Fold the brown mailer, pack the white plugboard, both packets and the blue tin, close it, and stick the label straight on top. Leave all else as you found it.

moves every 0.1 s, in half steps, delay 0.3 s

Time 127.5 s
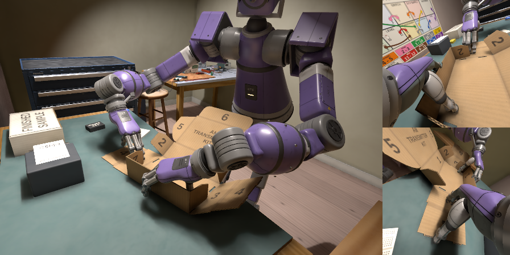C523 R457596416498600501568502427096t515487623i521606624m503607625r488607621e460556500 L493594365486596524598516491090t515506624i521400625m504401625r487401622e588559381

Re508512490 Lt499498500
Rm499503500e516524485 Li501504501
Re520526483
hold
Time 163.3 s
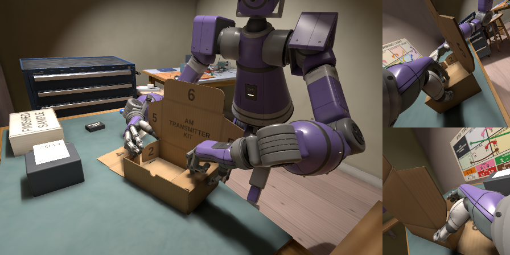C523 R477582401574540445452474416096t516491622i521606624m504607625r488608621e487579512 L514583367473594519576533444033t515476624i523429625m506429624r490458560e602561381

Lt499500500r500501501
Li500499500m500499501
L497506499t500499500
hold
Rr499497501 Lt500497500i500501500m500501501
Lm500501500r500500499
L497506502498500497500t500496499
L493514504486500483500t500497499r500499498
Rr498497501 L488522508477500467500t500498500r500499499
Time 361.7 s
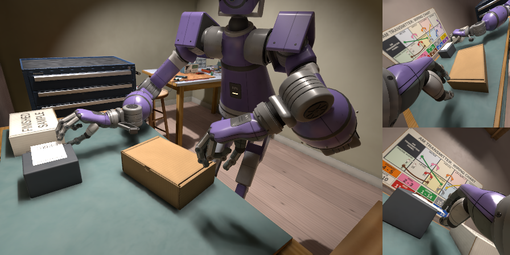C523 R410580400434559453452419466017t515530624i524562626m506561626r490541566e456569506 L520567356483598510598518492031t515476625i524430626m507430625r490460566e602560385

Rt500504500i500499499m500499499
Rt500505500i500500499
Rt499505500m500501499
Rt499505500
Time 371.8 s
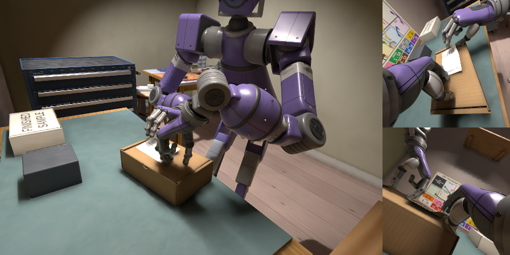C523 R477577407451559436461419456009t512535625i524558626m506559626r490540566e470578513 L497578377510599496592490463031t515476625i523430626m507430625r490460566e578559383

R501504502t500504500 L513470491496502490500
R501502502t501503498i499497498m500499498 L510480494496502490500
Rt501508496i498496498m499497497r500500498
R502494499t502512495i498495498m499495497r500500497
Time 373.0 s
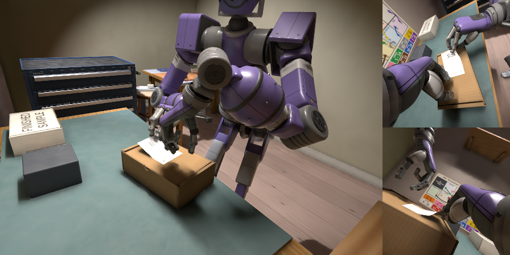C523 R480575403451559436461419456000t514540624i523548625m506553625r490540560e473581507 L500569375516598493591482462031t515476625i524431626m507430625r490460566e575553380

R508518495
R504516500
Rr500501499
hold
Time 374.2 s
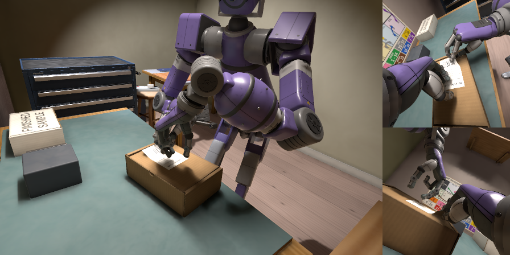C523 R483578399451559436461419455000t514539624i523549625m506554625r490542556e476582504 L497576378516598493590482461031t515476625i524431626m507430625r490460566e574557382

R496496498t501489499i501519500m500510500r500499505 L502516499
R496496498t501489499i500510499m500507500r500499505 L503516498
Rt501491499i500508499r500499506 Li500497501
R497498507t501494500r500499505 Li500496501
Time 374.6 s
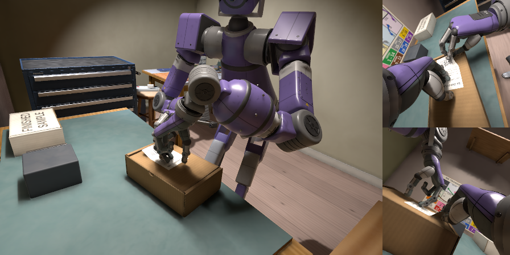C523 R483577399451559435461419456008t514534624i523554626m506559625r490541557e475582504 L496579379515599493590483460030t515476625i524432625m507430625r490460566e574558383

R494500516 Li500495501
R492500524r500500502 Li500494501
R491502523t499497501 Lm500499500
R493502512
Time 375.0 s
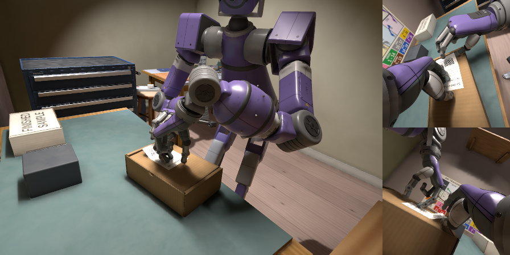C523 R482576399451559435461419456023t516526623i523564625m506564625r490540565e475582505 L496579379515599494590484460029t515476625i524433625m506431625r490460566e575558383

Rt498498501 Li500493502
Rt498498501 Lm500498501
Rt497498501 Li500493502
R498502501t497498501 Li500492502
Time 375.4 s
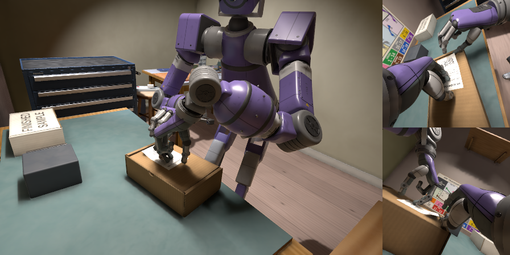C523 R481576403451559435461419456024t517526624i523565625m506564625r490540566e473581508 L496579379515599494590484460030t515476625i524432624m506430625r490460566e575558383

R497502507t497498501
R497500514t498498501 Li500492502
R495500518 Li500491502
R496502517t499498500
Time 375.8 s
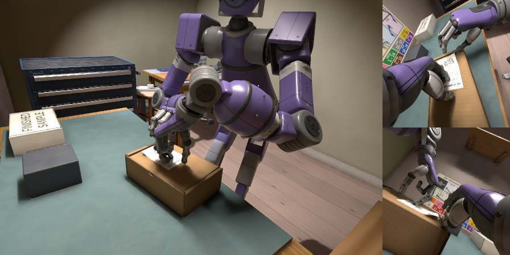C523 R481576403451559435461419456023t515527624i523565625m506564625r490540566e473581509 L496579379515599494590484460030t515476625i523432625m506430625r490460566e575558383

R496506509e490492511
R498512504e493494504 L503516493499500498500i500490502
Rt499497501 L505510478500506504500
Rt499496501 L507506462504512510500m499500500
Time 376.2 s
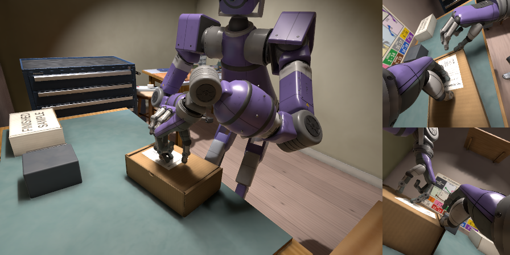C523 R480576407451559435461419456022t514528625i523565625m506564625r490540566e472580512 L496579379515599494590484460030t515476625i523432625m506430625r490460566e575558383

Rt499494501 L492506477i500492501m500501499
Rt499493501 L473508506501504502500
Rt499492501 L459506529i500498501
L457506537i500497500
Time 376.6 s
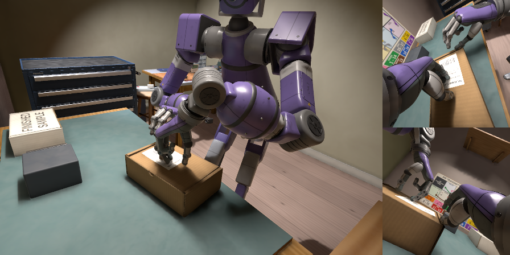C523 R480577407451559435461419456018t515531624i523565625m506564625r490540566e472579512 L497579375509599496589490455034t515476625i524424627m506429626r490460566e576557382

Rt499491501 L463506538i501497500
Rt498491501 L471506540i501497500
Rt498490502 L496504543
Rt498490502 L521504541
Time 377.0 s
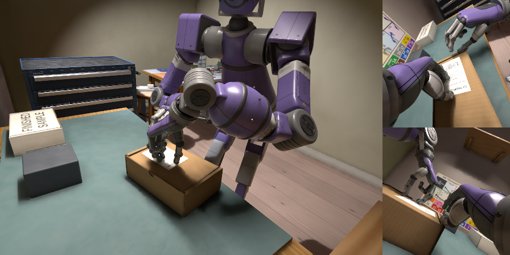C523 R480577407451559435461419456019t515531624i523565625m506564625r490540566e472579512 L489579381509600496588490454032t515476625i523429626m506430625r490460566e569558384

Rt498489502 L538504526i501497501
L541504505
Rt498488501 L544506484i501500500
L544506469
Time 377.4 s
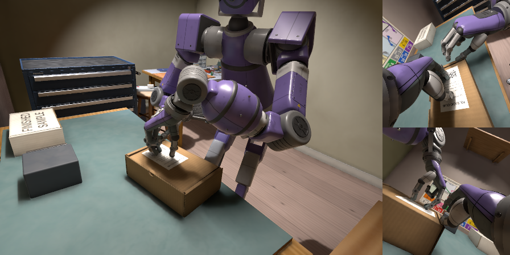C523 R480576407451559435461419456019t515530624i523565625m506564625r490540566e472579512 L490579388509600495588490454032t515476625i524428626m506430625r490460566e571560386

Rt498488501 L546508461i500504499
Rt498487502 L543508460i499505499
L530510469i499506499
Rt498487502 L517512478
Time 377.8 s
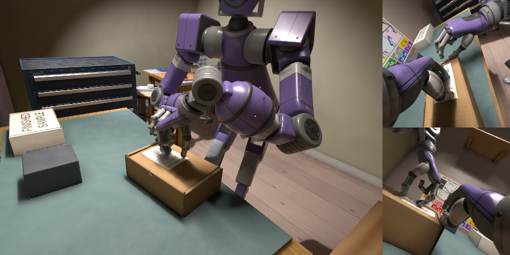C523 R480576407451559435461419456020t515530624i523565625m506564625r490540566e471579512 L498578385508600496588491454034t515476625i525425626m506430625r490460566e579560384

R499508498t498486502 L507512486i499505500
hold
Li499505500
Rt497486501
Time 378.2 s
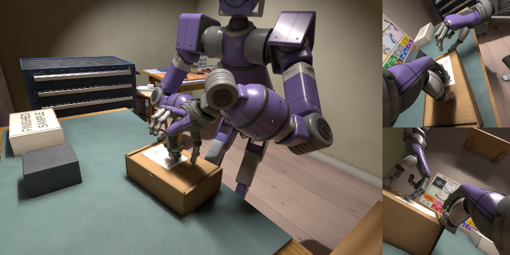C523 R480576407451558435461419456020t516529624i523565625m506564625r490540566e471579512 L503579380508600496588491454032t515476625i525428625m506430625r490460566e583560383

R498506494t497485501 Li499505499
R494494483
R487484465 Li499505499
R475488442
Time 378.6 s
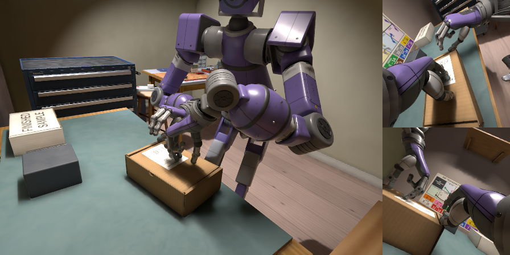C523 R480576407451558435461419456021t515529624i523565625m506564625r490540566e472579512 L503579380508600496588491454031t515476625i524430625m506430625r490460566e583560383

R468498428t500494501 Li499503500
R468504428t501499500e492496446
R475510438t501501500e491494453
R483518459t503503500 Li499501501
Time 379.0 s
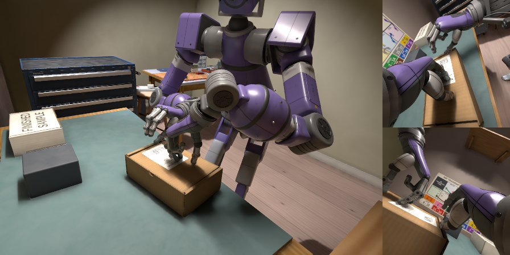C523 R476574397451559436461419456032t513518625i523565625m506564625r490540566e471580504 L503579380508600496588491454030t515476625i524432625m506430625r490460566e583560383

R493524481t504503500
R510518508t504501500 Li501496502m500500501
R526512526t504499501 Li501495501
R535506537 Li501493501
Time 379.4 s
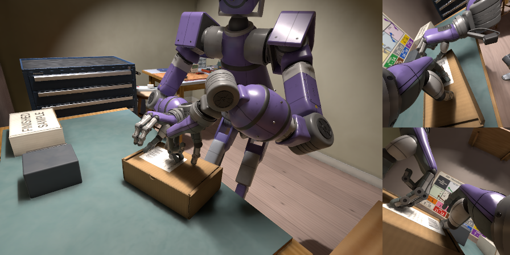C523 R472576389451559436461419456024t512526624i523565625m506564625r490540566e470579497 L503579379508600496588491454028t515476625i522435625m506430625r490460566e583559383

R540502541t504493502 Li501491501
R538500540e512506526 Li501490502m500498501
R535502537t504492501e510506522 Li501490502
R523502525t504492501 Lm500498501
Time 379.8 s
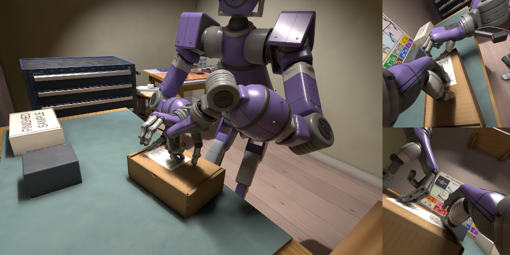C523 R478577395451559436461419456019t514531624i523565625m506564625r490540566e473581502 L503579379509600496588490454027t515476625i523435624m506432625r490460566e583559383

Rt503491501 Li501490501m500498500
Lm500498500
Rt502491501 Lm500498500
R501498502t502487501i500503500m500504500 L497504499499502498500i500491502
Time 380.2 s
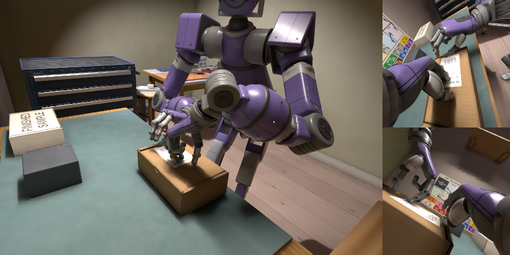C523 R482577400451559435461419456020t516530624i523565625m506564625r490540566e474581505 L503579379509600496588490454029t515476625i524432625m506431625r490460566e583560383

R488480503t502479500i500509500m500510500 L492490503500512500500i500491502
R465460505t502472499i500514500m500515500 L481476507501524502500i500491502
R437452509t500474498i500512500 L462480519501530502500i500499500m500501500
R412456511t498493499e433456526 L447494532501534502500i500505499
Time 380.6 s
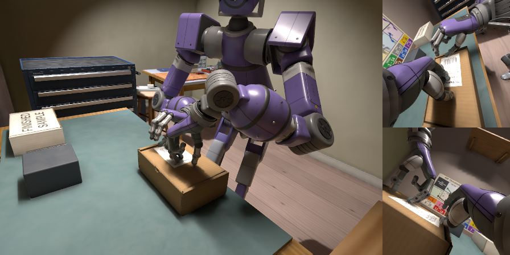C523 R481575400451559435461419456030t518523624i523568625m506568625r490540566e474581505 L503579379509600496587490451033t515476625i524426626m506429625r490460566e582559383

R400464514t497507500e427446535 L441508538501534502500i500507499
R395466515t498512501e430440540 L443510537502534503500
R395466515e437438543 L465516523502522503500
R393466514e441432542 L487522509
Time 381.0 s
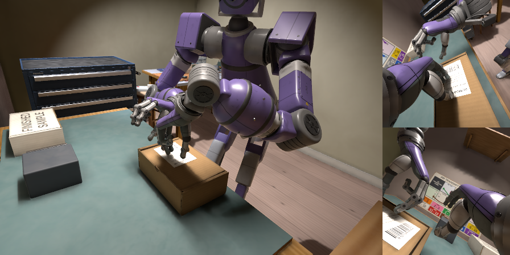C523 R465567402451559435461419455060t516504624i523580625m506580625r490540566e462573510 L493577385506600495573492432032t515476625i524427626m506430625r490460566e570556383

R391466515t500502500 L500518500
R400468514 L502506499
R434480509 L502496499
R473494503 L501484502
